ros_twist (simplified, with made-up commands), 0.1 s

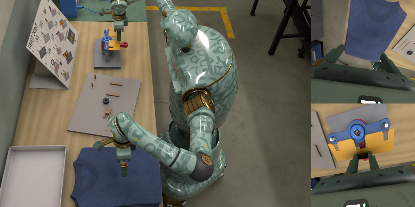R 383 -376 934, 0 -1 -100, -7 -100 1, 29. L 438 415 1024, 0 0 -100, 0 -100 0, 110. Base. Camera 500 1082 2164, -15 -62 -77, -99 15 7

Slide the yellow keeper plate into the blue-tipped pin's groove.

right_twist: {linear: {x: 0.011, y: 0.003, z: -0.020}, angular: {x: 0.00, y: 0.00, z: 0.00}}
right_gripper: {position: 0.000}
left_twist: {linear: {x: 0.000, y: 0.000, z: 0.000}, angular: {x: 0.00, y: 0.00, z: 0.00}}
left_gripper: {position: 0.110}
cmd_vel: {linear: {x: 0.000, y: 0.000}, angular: {z: 0.00}}
